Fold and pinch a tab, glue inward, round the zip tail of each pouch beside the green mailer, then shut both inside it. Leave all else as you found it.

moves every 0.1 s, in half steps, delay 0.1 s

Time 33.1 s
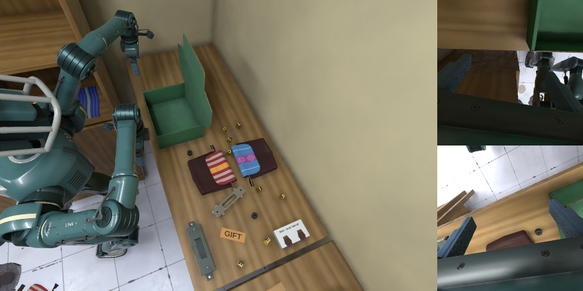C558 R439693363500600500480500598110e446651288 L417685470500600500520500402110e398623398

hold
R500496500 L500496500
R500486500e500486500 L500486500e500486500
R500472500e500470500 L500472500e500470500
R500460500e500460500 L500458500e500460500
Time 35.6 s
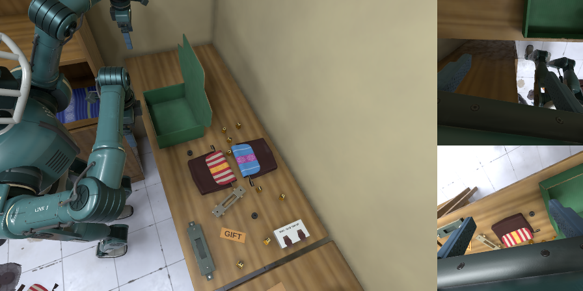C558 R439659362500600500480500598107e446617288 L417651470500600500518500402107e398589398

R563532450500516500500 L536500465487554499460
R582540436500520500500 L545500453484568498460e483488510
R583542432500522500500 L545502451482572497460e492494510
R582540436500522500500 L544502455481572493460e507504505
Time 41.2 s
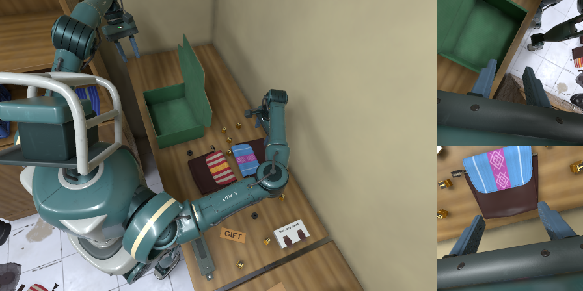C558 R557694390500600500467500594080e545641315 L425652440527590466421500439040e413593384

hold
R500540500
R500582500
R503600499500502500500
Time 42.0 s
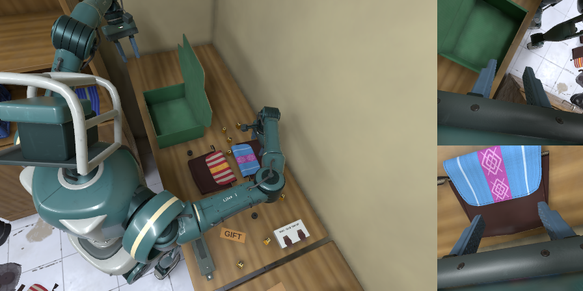C558 R558721390500600500468500595080e546655317 L425652440527590466421500439040e413593384

R500564500
R500548500
R501538503500498500500
R507522514500486500500
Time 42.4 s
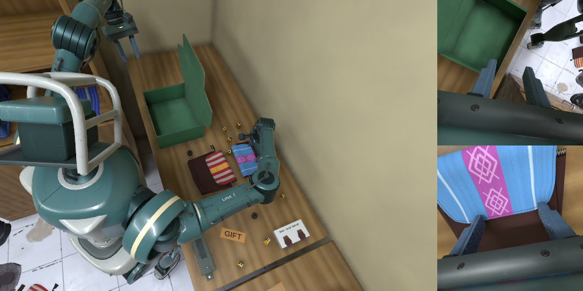C558 R558734390500600500468500595080e544661318 L425652440527590466421500439040e413593384

R512510524500474500500
R514502529500468500500
R513498527500468500500
R509490516500480500500
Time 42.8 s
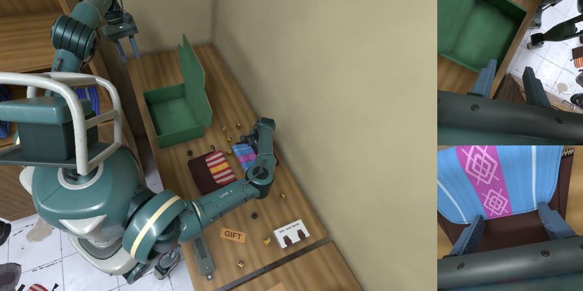C558 R560736394500600500453500588080e541663323 L425652440527590466421500439040e413593384

R504476506
R502454501
R500442500
R500460500
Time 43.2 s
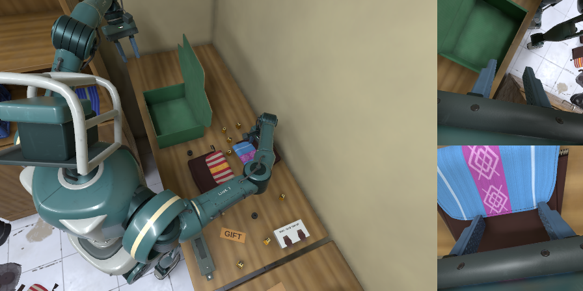C558 R561729396500600500446500584080e541659325 L425652440527590466421500439040e413593384

R500486500
hold
hold
R512480466506528502460
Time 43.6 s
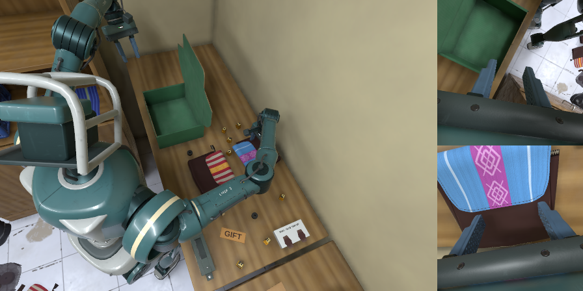C558 R561726396500600500446500584080e541658324 L425652440527590466421500439040e413593384

R525462432510556506460
R531466422512568509460e548472396
R528484429511570511460
R528496429510570513462
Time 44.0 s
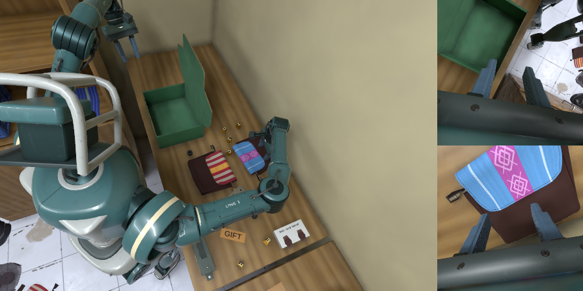C558 R566720383497600508482492598056e549654309 L425652439527590466421500439040e413593384

R531498422508568512500
R534500416507568514500
R531500418509566516500
R531500418508568518500
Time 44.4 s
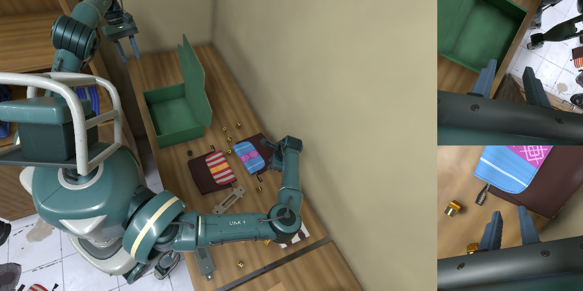C558 R573720367494598517533486593022e553654289 L425652440527590466421500439040e413593384

R533500418507568520500
R533500418506566522500
R533500418504564523500
R533498418504564523500
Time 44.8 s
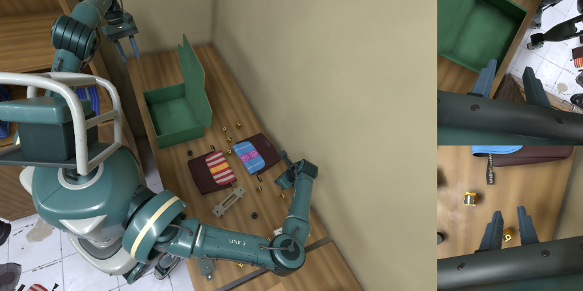C558 R580719349489596526576491564023e552655270 L425652440527590466421500439040e413593384

R533498418505564526500
R533500418504564527500
R533500418501564529500
R534500416501564529500
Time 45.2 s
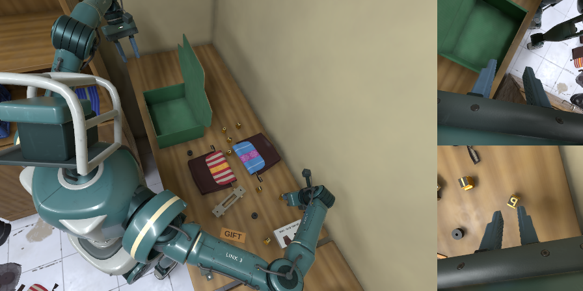C558 R588719329485592536598510516023e548655253 L425652440527590466421500439040e413593384

R534498416503562531500
R533498418502560533500
R532498420499560534500
R531500422499558534500
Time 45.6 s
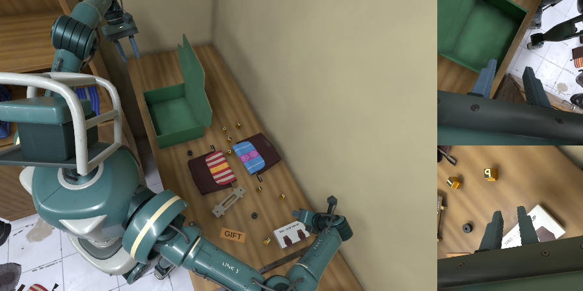C558 R594719313482588544592530477023e545655246 L425652440527590466421500439040e413593384

R531502422500558537500
R530510426500558539500
R527520433498556538500
R523536442497556540500
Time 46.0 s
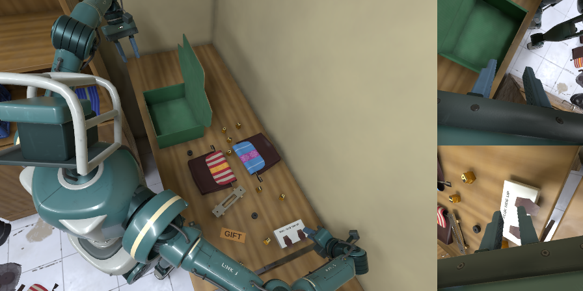C558 R601721295479582553557554438023e544656245 L425652440527590466421500439040e413593384

R519544454497552540500
R513530473497532525500
hold
hold
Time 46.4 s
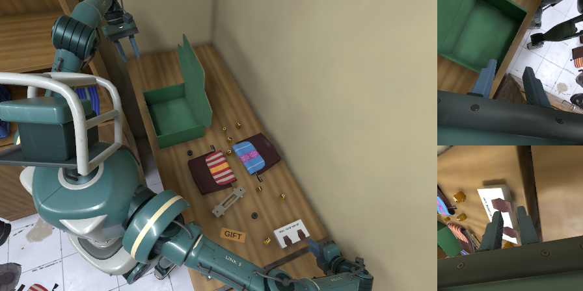C558 R604727289477579557529562427023e546659250 L425652440527590466421500439040e413593384

hold
R500502500
R500504504
R501506507500502500500
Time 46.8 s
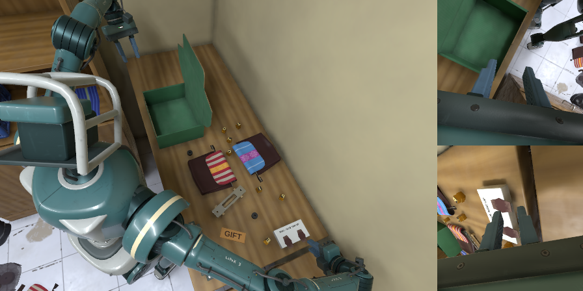C558 R604727289477579557529561427023e546659249 L425652440527590466421500439040e413593384

R503506510
R503508510
R503508510
R503506510500502500500
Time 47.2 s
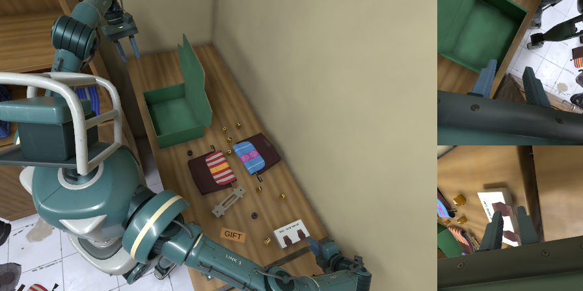C558 R604729291478579557529561426023e546659251 L425652440527590466421500439040e413593384

R503506510
R503506510
R500506506
R495506507
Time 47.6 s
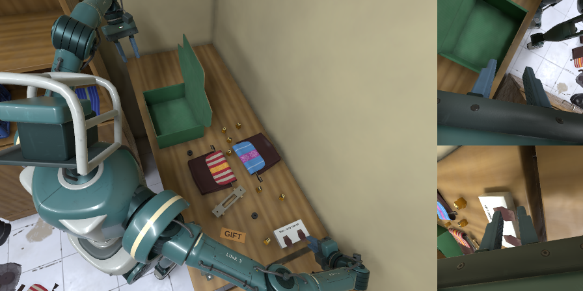C558 R605730293478579557528561426023e547660252 L425652440527590466421500439040e413593384

R493506506
R493506506
R491506505
R491506505
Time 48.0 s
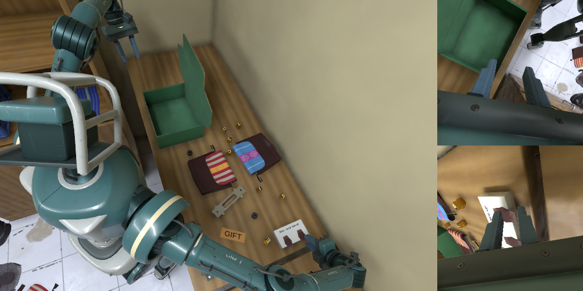C558 R604731295478579557528561426023e547660251 L425652440527590466421500439040e413593384

R493506506
R493508508
R493508506
R492506503
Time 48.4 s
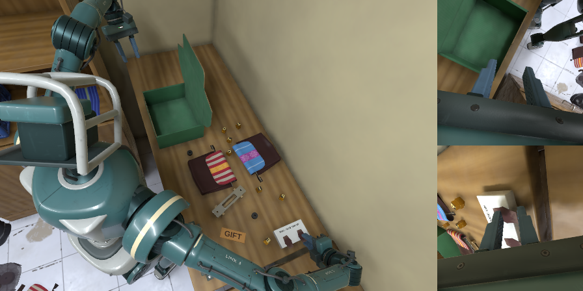C558 R602733296478579557528561426023e546659250 L425652440527590466421500439040e413593384

R491506505
R491508505
R494508504
R494506504
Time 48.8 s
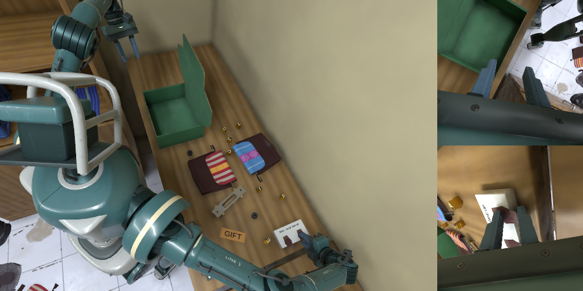C558 R600734297478579557528561426023e546659249 L425652440527590466421500439040e413593384

R500500500
R503500497500500500500
hold
hold
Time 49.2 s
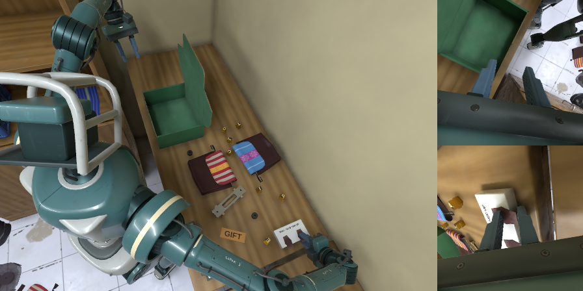C558 R600734297478579558528562426023e546659249 L425652440527590466421500439040e413593384

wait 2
R500502500498502499500
R501504498496502499493
R501504498496500499500
R499504497494500498493
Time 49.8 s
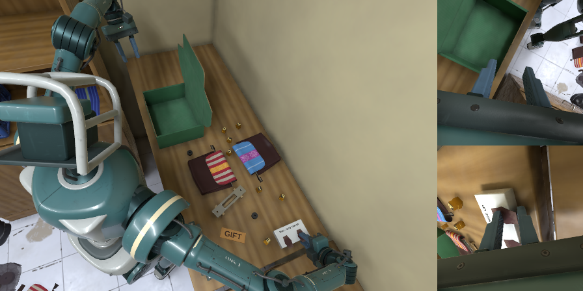C558 R600734297479579557528561426020e545659248 L425652440527590466421500439040e413593384

R498504499488500497500
R498504499481500494500
R499504497473498491500
R499504497468498489496
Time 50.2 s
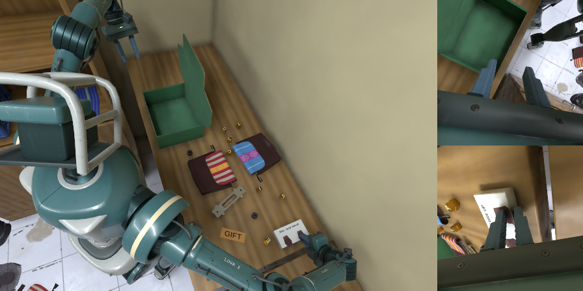C558 R600733296482585549530552420013e544657246 L425652440527590466421500439040e413593384

R499504497464500488500
R500504500462500487500
R501504498460500486500
R501504498460500486497
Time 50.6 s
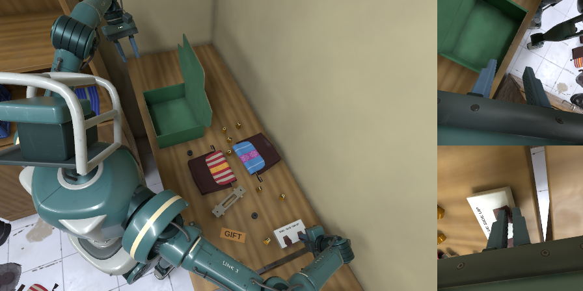C558 R600733296490595529533531411009e544656245 L425652440527590466421500439040e413593384

R499504497464500488500
R500504500468500489495
R500504500477500493500
R500504500487500495500
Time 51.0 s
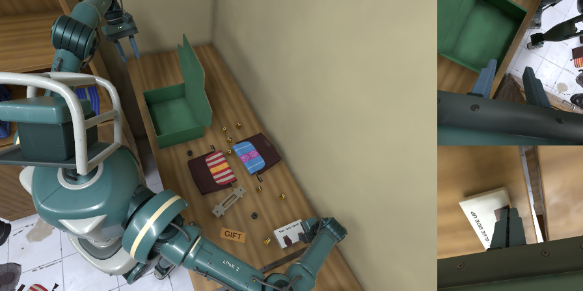C558 R600732296499600504535504406002e545656248 L425652440527590466421500439040e413593384

hold
R500502500
R500502500499500502500
R500502500501500503500
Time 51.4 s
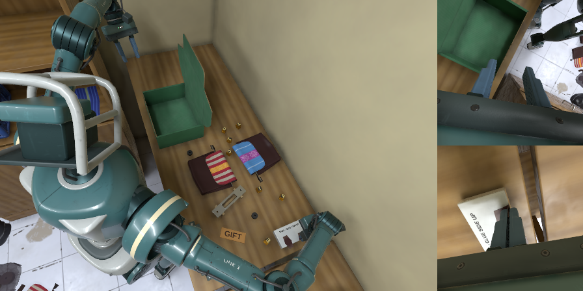C558 R601732296502600498535498406002e546656249 L425652440527590466421500439040e413593384

R500500500504500501500
R500494500
R500484500502500501500
R500472500
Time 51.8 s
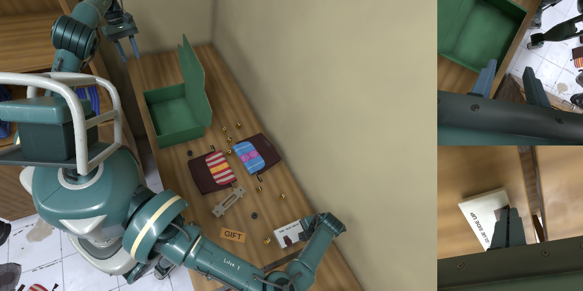C558 R600732296500600500535500406002e546656248 L425652440527590466421500439040e413593384

R500460500
R500454500
R500468500
hold
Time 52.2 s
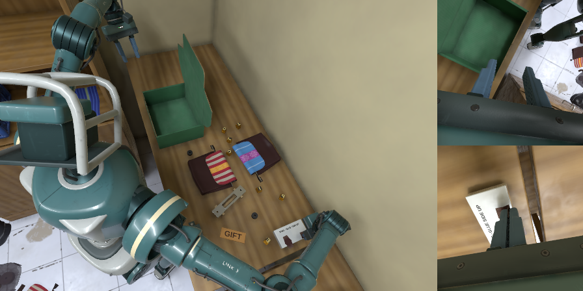C558 R600723296500600500535500406002e545655246 L425652440527590466421500439040e413593384

hold
hold
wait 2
R500502500
hold
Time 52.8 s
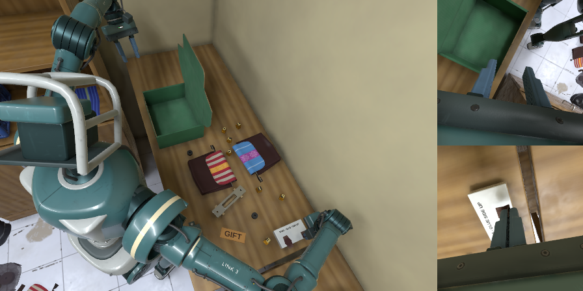C558 R600723296500600500535500406002e545655246 L425652440527590466421500439040e413593384

hold
hold
R481500536500496500500
R460498572500494500500
R450498592500492500500
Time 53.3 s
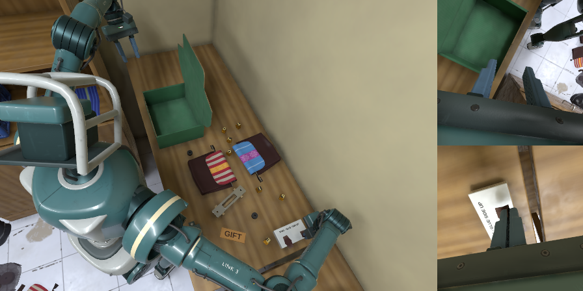C558 R598723301500600501537500407002e546655248 L425652440527590466421500439040e413593384

R452498588500492500500
R452498586500492500500
R450498588500492500500e518498546
R450500588500490500500e519498551
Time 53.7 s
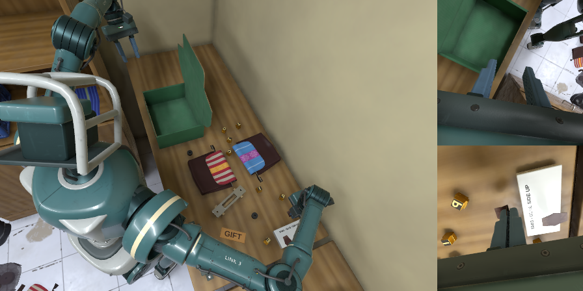C558 R587722320500600500542500409002e549656257 L425652440527590466421500439040e413593384

R452500586500490500500e517500554
R455506579500492500500e514504555
R459514574500492500500
R463534565500492500500
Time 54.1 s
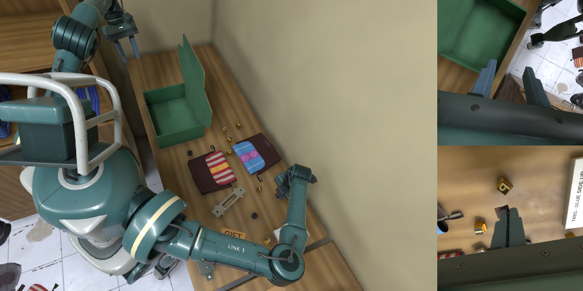C558 R577723338501600500548500412002e552656269 L425652440527590466421500439040e413593384

R469544555500494500500
R481532531500496500500
R494512510
hold
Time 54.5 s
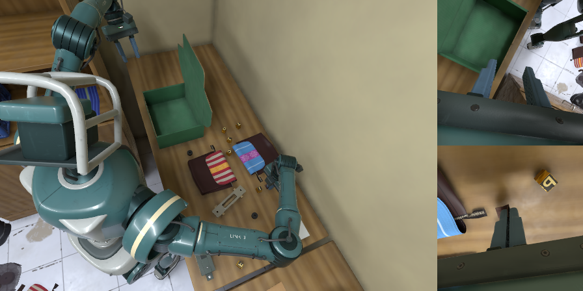C558 R571730347501600500551500414002e553659276 L425652440527590466421500439040e413593384

hold
hold
hold
R495512507
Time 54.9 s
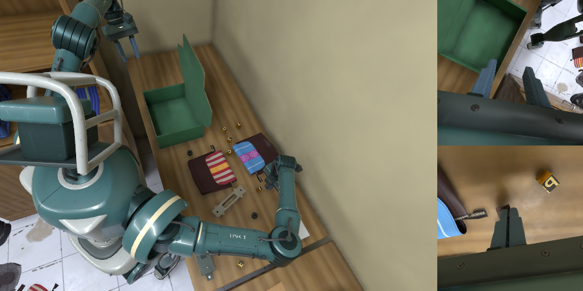C558 R572730347501600500551500414002e553659275 L425652440527590466421500439040e413593384

R488524513499500502500
R488526513
R492520510
R494514510
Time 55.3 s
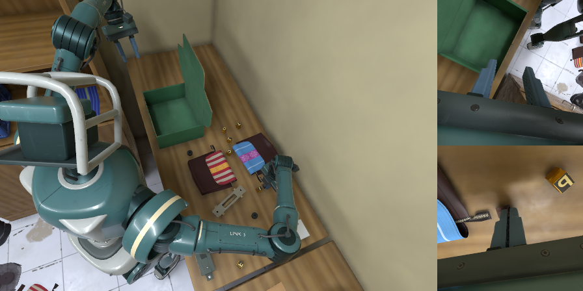C558 R569735349500600500551500414002e553660278 L425652440527590466421500439040e413593384

R492506514
R491500518
R491500518
R492500514
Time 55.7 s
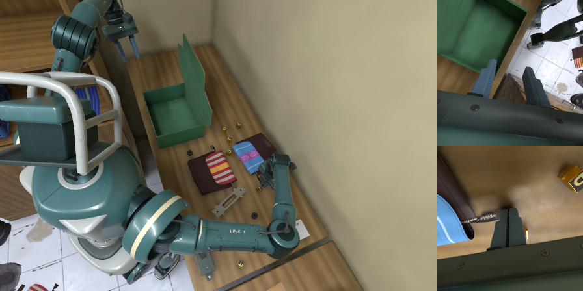C558 R568736353500600500551500414002e553661281 L425652440527590466421500439040e413593384

R493500512
R493500512
R494500510500498500511
R495500507
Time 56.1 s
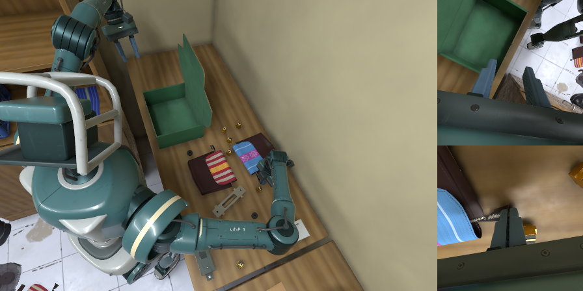C558 R566736355500600500551500414002e553661283 L425652440527590466421500439040e413593384

R499502502
R500506500
R500510500
R500510500
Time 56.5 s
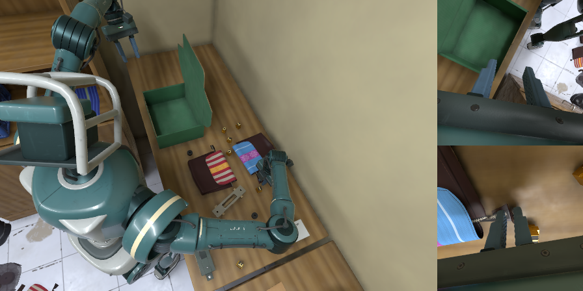C558 R566737356500600500552500414013e553662284 L425652440527590466421500439040e413593384

R500508500
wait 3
R500508500
hold
hold
R501498498504500501500
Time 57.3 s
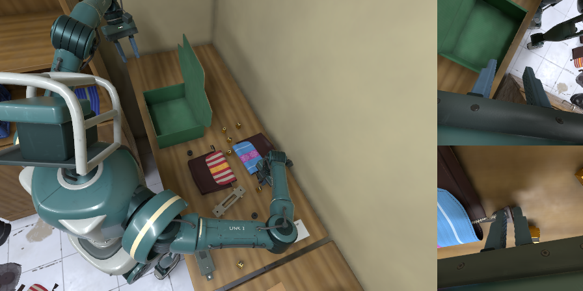C558 R566737356500600500552500414012e553662284 L425652440527590466421500439040e413593384

R501486498507500505500
R501478498512500507500
R497478501517500511500
R494486510524500514500
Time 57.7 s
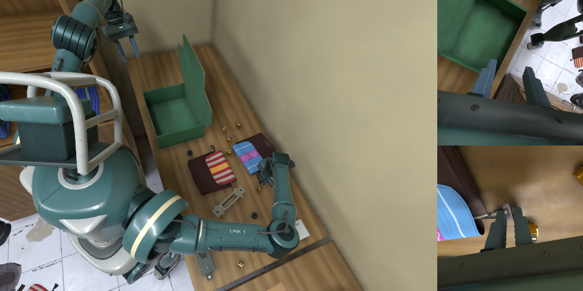C558 R566734355496600507552508415013e553661281 L425652440527590466421500439040e413593384

R491494518528502516500
R491500518526502515500
R489504517524500516500
R491508516521500513500
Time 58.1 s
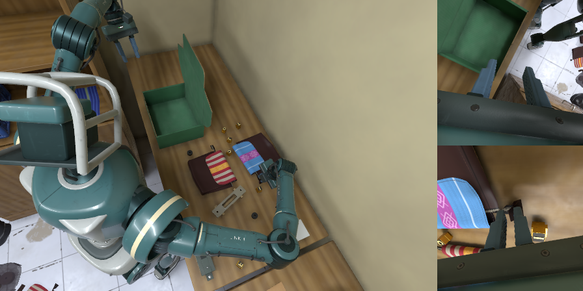C558 R564733359483595527548532419013e552663274 L425652440527590466421500439040e413593384

R493510512518500509500
R498510506512500507500
R500510500
R501506498502500501500
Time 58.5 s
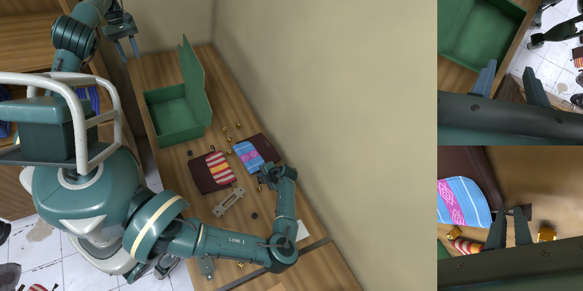C558 R563735361478591536547542422012e552664272 L425652440527590466421500439040e413593384

hold
R501496498490500494500
R501484496478500489500
R501464496472500484500e507472531
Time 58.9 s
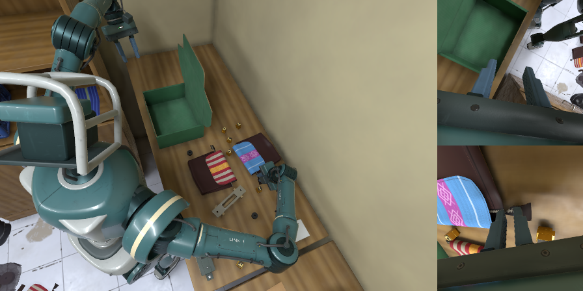C558 R563734360481593532548537420013e552664272 L425652440527590466421500439040e413593384

R502452494473500483500
R503462497481500488500
hold
hold
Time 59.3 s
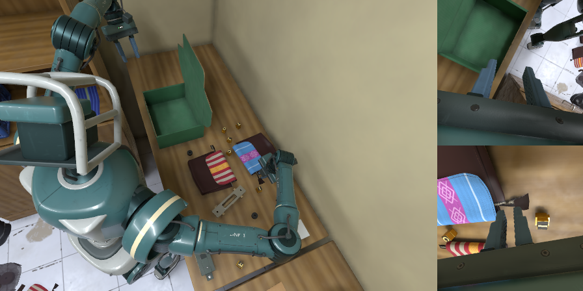C558 R563727360490598517550519416013e553659278 L425652440527590466421500439040e413593384

hold
R488498514493528497533
R477496530485558494500
R472494538484572491500
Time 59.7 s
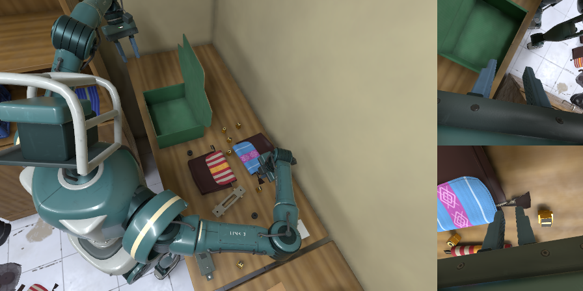C558 R562726362493599514538516409022e553659279 L425652440527590466421500439040e413593384

R473494535485572490500
R473494535487572488500
R475494535491572486500
R475494535491572484500
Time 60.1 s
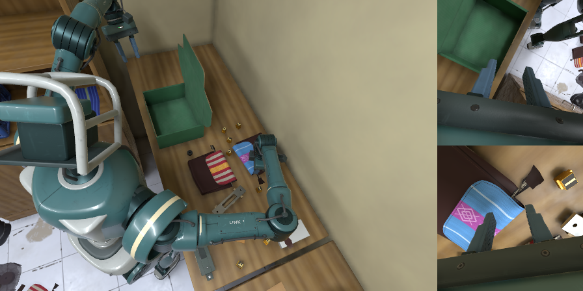C558 R556725369506600504487505401046e553658291 L425652440527590466421500439040e413593384

R473492535494572483500
R472492536497572481500e484490562
R473492535500572478500
R474492537503570477500
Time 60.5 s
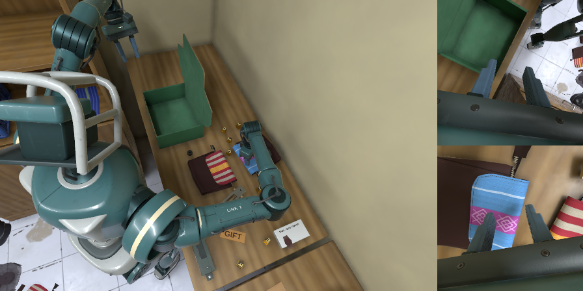C558 R550723378521598492434508426046e549657308 L425652440527590466421500439040e414592384

R477496532503564477500
R483496521502542484500
hold
hold
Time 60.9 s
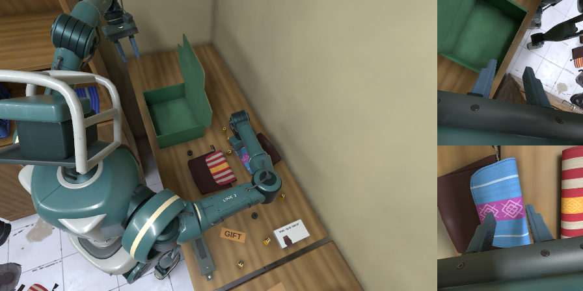C558 R546722382528595486416518449046e545657317 L425652440527590466421500439040e414592384

hold
R504536501
R506566502
R504564501
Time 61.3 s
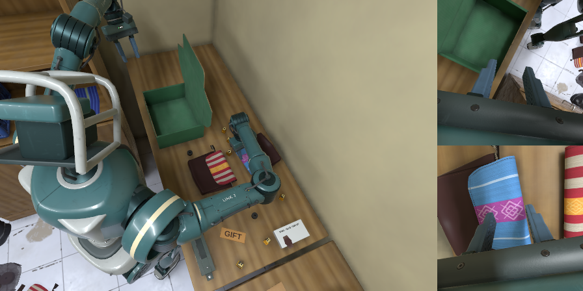C558 R547727382528595486416518449046e545659317 L425652440527590466421500439040e414592384

R502540501500500500460
R500520500500500500460
R500508500500500500460
R500504500500500500490
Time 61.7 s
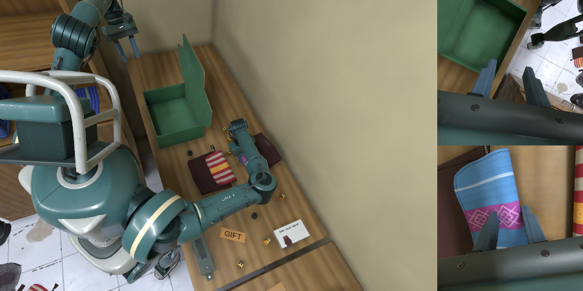C558 R547735383528595486416518449025e544663318 L425652440527590466421500439040e414592384

R500504500500500500490
R500502500500500500490
R500502500500500500490
R498504499500500500492
